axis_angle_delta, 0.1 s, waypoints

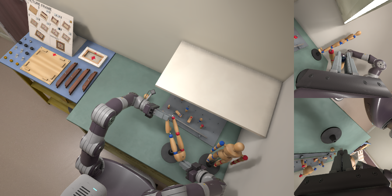R 301 -237 156, 22 74 -64, -76 54 37, 7. L 450 -61 261, -6 -99 11, -59 12 80, 16. Base. Camera 57 -154 1284, 39 21 -90, 49 -87 0

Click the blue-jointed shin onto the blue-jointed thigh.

right position: 0.0 0.1 0.1; rotation: 0.73 -0.28 -0.63 0.8; gripper: 0.0
left position: 0.3 0.1 0.1; rotation: 0.53 -0.47 -0.71 0.2; gripper: 0.0
base: 0.0 0.0 0.0
